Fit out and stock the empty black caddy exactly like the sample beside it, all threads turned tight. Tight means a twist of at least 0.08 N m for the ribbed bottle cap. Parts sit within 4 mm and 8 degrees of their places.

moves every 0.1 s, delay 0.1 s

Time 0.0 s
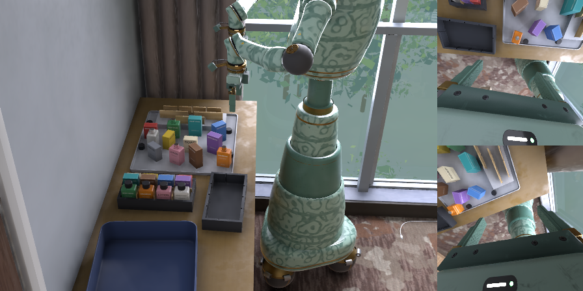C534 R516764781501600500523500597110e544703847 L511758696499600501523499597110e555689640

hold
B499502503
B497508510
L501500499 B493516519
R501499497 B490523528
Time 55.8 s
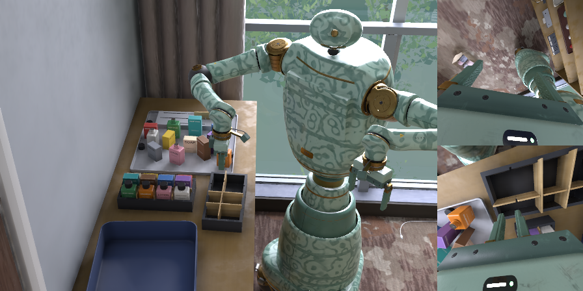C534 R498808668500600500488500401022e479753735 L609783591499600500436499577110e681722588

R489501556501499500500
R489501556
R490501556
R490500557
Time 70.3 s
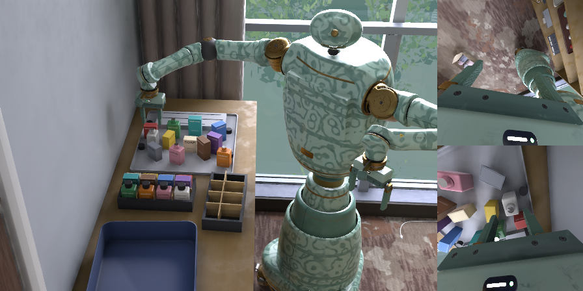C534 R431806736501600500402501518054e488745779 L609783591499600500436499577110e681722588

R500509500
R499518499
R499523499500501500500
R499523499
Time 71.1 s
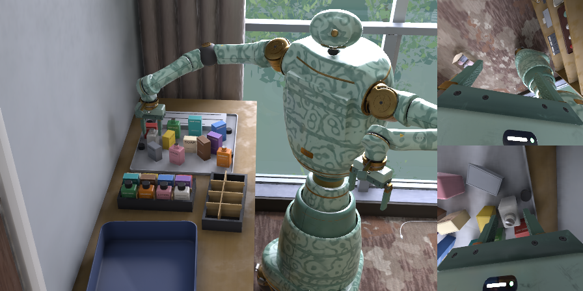C534 R430820735501600500402501519054e487751776 L609783591499600500436499577110e681722588

hold
R500499501
R500499501500500500480
hold
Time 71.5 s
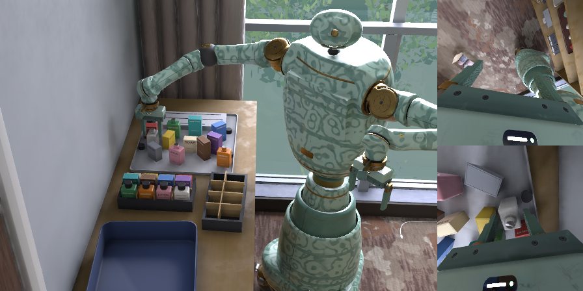C534 R430820735501600500402501519050e487751776 L609783591499600500436499577110e681722588

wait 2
R500499500500500500496
hold
R500494500
R500483500
R501469500
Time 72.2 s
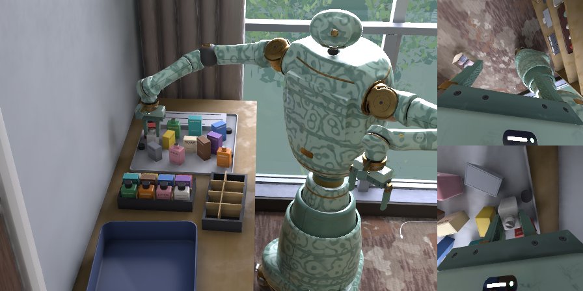C534 R430819735501600500402501519037e487750776 L609783591499600500436499577110e681722588

R501456500
R502450498
R505450493
R510461482
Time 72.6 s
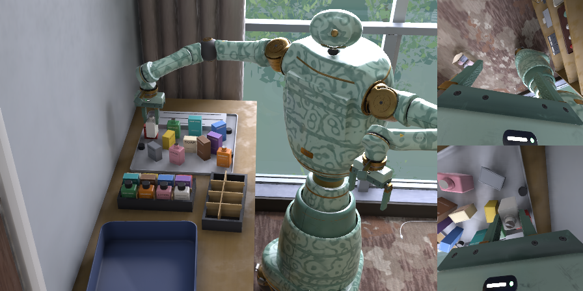C534 R430802735501600500402501519037e487745779 L609783591499600500436500577110e681722587

R518478467
R524492457
R526497453500499500500
R526499453
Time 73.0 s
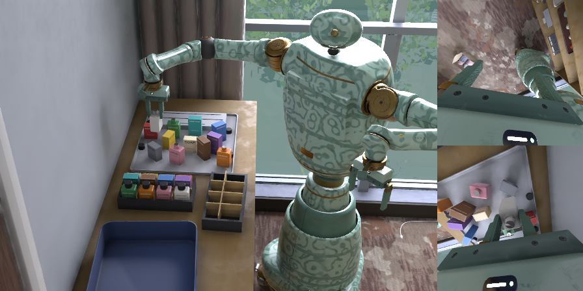C534 R437792722501600501402501518037e485743775 L609783591499600500436500577110e681722587

R526499452500499500500
R526499452
R527499452499499500500
R527499453499499500500
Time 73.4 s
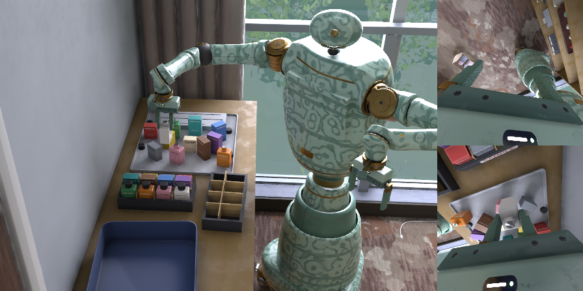C534 R448791701501600501402500517037e481745764 L609783591499600500436500577110e681722587

R527500453500499499500
R526499452500498499500
R526499452
R526499453
